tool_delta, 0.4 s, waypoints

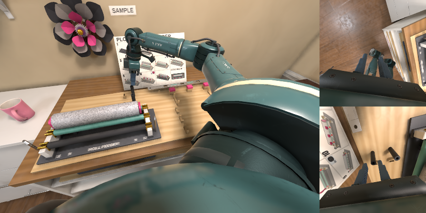R -143 335 524, -19 98 -4, 25 0 -97, 30. L -447 243 -102, 0 100 0, 42 0 91, 32. Base. Head -45 45. Camera 1295, 0 71 71, 100 0 0

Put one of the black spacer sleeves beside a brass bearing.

R498502535500498500500 B500500500 E501500
